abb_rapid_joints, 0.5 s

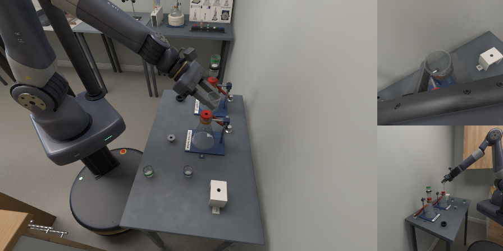R joints -53 23 104 -91 22 -73, 449 371 287, 75 36 -55, 43 -90 0, 39. Torso joints 516. Camera 688 43 627, -48 45 -75, 68 74 1
MoveAbsJ [-52.7,23.1,104.1,-91.0,22.4,-72.7], vmax, fine, tool0;
g_MoveTo 39.0;
Set_torso [516.5];

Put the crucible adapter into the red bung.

MoveAbsJ [-58.5,22.0,104.9,-89.4,23.4,-73.4], vmax, fine, tool0;
g_MoveTo 28.1;
